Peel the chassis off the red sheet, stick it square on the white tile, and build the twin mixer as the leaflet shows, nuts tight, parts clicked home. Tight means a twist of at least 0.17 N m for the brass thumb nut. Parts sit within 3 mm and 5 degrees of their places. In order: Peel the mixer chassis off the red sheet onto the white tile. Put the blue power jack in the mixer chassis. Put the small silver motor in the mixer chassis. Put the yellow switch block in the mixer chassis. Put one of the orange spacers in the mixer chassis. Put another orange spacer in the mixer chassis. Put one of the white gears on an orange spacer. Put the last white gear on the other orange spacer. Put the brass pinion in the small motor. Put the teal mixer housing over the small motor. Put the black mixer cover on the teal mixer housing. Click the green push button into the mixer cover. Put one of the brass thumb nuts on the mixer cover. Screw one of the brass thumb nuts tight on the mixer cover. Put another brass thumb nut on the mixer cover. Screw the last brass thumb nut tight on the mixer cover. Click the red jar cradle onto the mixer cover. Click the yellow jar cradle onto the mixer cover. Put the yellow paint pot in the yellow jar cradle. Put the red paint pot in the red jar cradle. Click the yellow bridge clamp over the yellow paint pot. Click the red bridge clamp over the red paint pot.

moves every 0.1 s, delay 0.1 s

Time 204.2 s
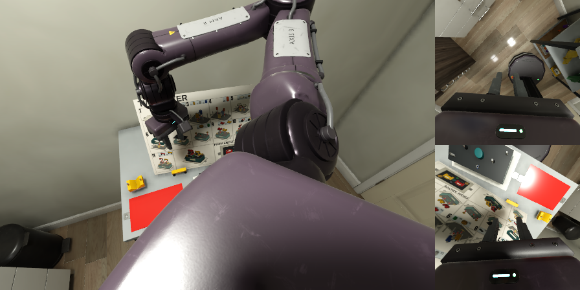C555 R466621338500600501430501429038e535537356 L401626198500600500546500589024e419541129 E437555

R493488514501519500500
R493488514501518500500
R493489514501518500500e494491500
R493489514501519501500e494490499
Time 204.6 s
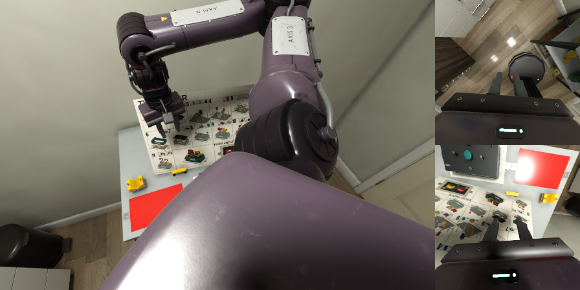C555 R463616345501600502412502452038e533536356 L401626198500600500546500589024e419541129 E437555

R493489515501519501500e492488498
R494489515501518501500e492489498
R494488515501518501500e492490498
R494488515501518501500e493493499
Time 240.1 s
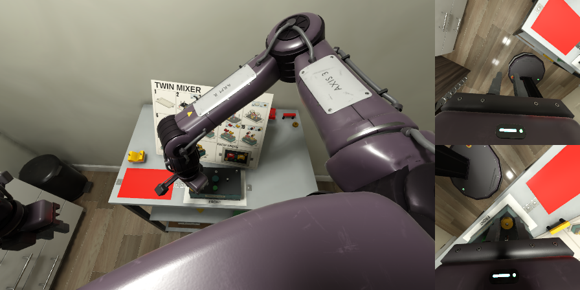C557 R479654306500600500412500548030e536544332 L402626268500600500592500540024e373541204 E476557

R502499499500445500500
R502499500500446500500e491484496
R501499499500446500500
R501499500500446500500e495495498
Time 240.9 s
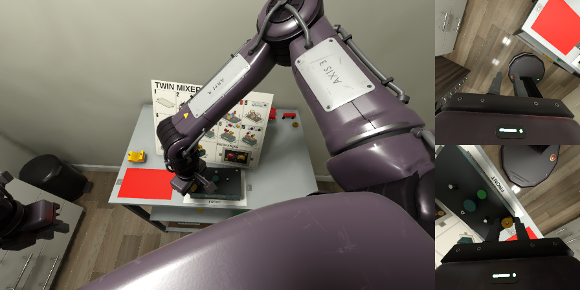C557 R480654306501600500451500413030e531537330 L402626268500600500592500540024e373541204 E476557

R501499499500445500500e497500499
R501499499500446500500e498498499
R501500499500446500500e501502501
R502499500500446500500
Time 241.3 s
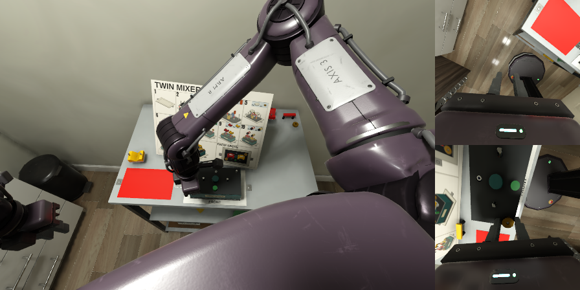C557 R480654306500600500532500405030e531536330 L402626268500600500592500540024e373541204 E476557

R502499500500446500500e500500500
R501499499500445500500
R501499499499449500500
R501499500500469500500
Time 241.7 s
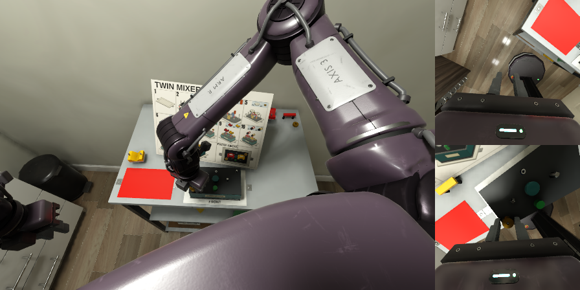C557 R480653306500600500592500460030e531536329 L402626268500600500592500540024e373541204 E476557

R501500499500490500500
hold
R502500500500500501495
hold
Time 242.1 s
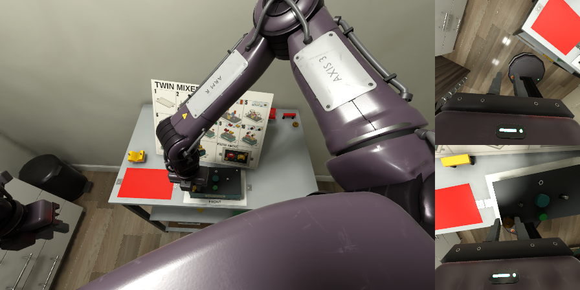C557 R480653306501600500599499486030e529533329 L402626268500600500592500540024e373541204 E476557

R502499499500500500500
R501499499
R501499499500500500495
hold
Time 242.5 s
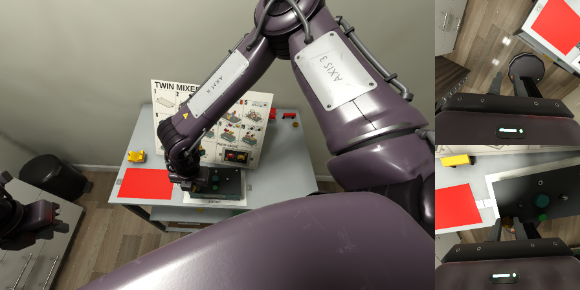C557 R480653306500600500599500487025e530533329 L402626268500600500592500540024e373541204 E476557

R500499500500500500495
hold
R500500500500502500500
R500501500500508500500
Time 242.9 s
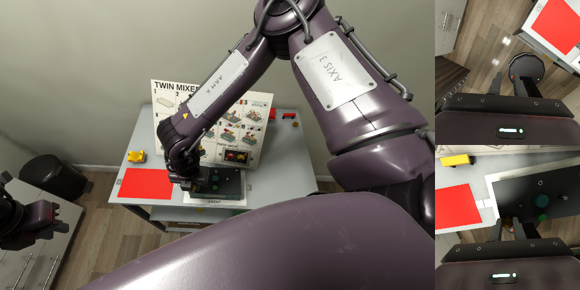C557 R480653306500600500599500487022e529533329 L402626268500600500592500540024e373541204 E476557

R500502500500518500500
R500502500500533500500
R500502500500546500500
R500502500501552501500
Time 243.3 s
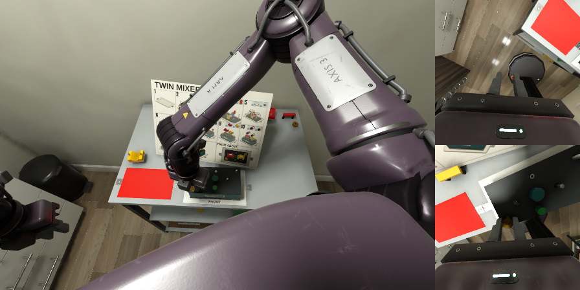C557 R480654307501600500591499460022e531536330 L402626268500600500592500540024e372541204 E476557

R500502500501554501500
R500502500500554500500
R500502500500554500500
R500503500501554501500
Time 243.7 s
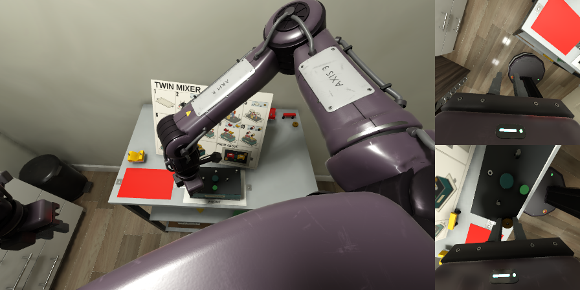C557 R480654306501600500535499406022e535543332 L402626268500600500592500540024e372541204 E476557

R500503500501554501500
R500503500500554500500e505514501
R500503500500554500500
R500503500501554500500
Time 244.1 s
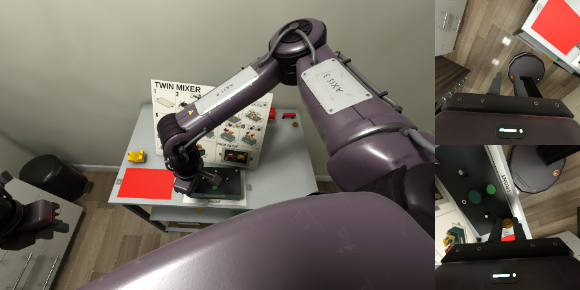C557 R480653306501600500456500410022e539550333 L402626268500600500592500540024e372541204 E476557

R500503501501553500500
R500503501501554501500
R500503501501554501500e505513499
R500503501500554500500e502504500
